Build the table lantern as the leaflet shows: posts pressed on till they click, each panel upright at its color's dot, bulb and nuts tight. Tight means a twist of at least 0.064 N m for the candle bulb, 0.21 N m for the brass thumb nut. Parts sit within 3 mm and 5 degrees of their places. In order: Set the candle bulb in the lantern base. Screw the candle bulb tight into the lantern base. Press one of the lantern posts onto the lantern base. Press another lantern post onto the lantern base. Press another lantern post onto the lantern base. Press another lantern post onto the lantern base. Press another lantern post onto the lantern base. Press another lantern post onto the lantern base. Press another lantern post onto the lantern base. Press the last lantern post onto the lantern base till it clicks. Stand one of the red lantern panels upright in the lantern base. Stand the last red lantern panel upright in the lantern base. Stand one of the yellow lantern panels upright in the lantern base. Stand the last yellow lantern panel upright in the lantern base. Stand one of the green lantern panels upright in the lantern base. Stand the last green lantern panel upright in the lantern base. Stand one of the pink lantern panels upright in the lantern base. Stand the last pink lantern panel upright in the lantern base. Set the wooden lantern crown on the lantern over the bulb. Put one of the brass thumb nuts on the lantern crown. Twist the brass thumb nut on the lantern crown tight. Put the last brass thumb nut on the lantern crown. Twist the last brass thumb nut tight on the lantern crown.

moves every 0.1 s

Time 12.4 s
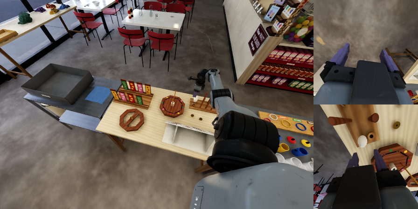C555 R587698418500600499459499409048e581615342 L456684207500600500541500591094e522649147 E434555

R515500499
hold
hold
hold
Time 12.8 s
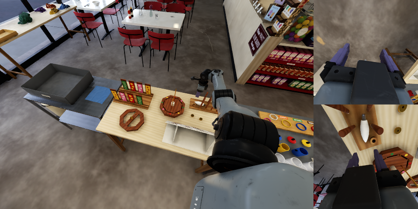C555 R591698418500600500459500409048e582615341 L456684207500600500541500591094e522649147 E434555

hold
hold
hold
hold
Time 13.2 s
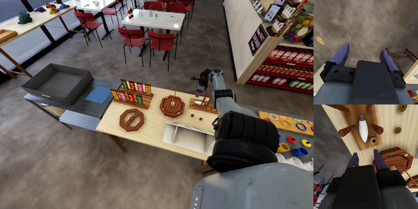C555 R591698418500600500459500409048e582615341 L456684207500600500541500591094e522649147 E434555

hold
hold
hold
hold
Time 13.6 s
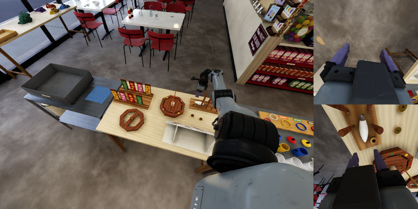C555 R591698418500600500459500409048e582615341 L456684207500600500541500591094e522649147 E434555

R505492501498499495500e498500500
R511483501496498489500e495500502
R513478501494498485500e494500503
R515477501493497483500e492500503
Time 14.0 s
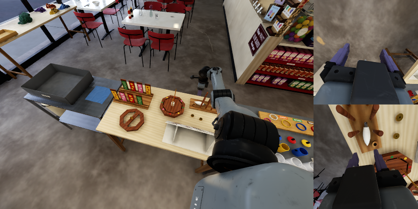C555 R595692418514599494461500408048e581615342 L456684207500600500541500591094e522649147 E434555

R514476501493497483500e493499504
R512475501493497483500e494495506
R510475501494497485500e496493507
R508478501496497488500
